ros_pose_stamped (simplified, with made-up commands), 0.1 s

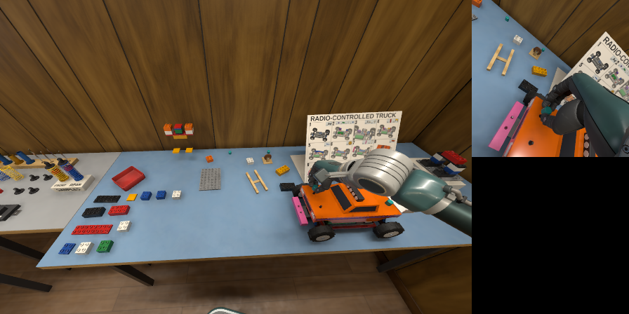R 499 -177 977, 4 1 -100, 96 27 4, 8, tips 15 33 124, 23 56 125, 7 57 125, -11 43 56, -22 42 51. Base. Camera 134 13 1398, 72 16 -67, 21 -98 0
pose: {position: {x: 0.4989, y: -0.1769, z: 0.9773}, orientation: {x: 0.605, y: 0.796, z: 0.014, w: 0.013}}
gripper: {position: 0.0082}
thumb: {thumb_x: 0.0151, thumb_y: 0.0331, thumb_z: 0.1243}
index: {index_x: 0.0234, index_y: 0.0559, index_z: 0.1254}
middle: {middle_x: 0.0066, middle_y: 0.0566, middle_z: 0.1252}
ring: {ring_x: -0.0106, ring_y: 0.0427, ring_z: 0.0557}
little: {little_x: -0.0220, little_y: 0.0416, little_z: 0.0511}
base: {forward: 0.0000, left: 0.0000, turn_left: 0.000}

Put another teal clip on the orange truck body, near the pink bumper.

pose: {position: {x: 0.5012, y: -0.1839, z: 0.9682}, orientation: {x: 0.611, y: 0.791, z: 0.011, w: 0.014}}
gripper: {position: 0.0000}
thumb: {thumb_x: 0.0161, thumb_y: 0.0437, thumb_z: 0.1208}
index: {index_x: 0.0222, index_y: 0.0505, index_z: 0.1234}
middle: {middle_x: 0.0062, middle_y: 0.0509, middle_z: 0.1225}
ring: {ring_x: -0.0106, ring_y: 0.0425, ring_z: 0.0558}
little: {little_x: -0.0213, little_y: 0.0408, little_z: 0.0519}
base: {forward: 0.0000, left: -0.0002, turn_left: 0.000}
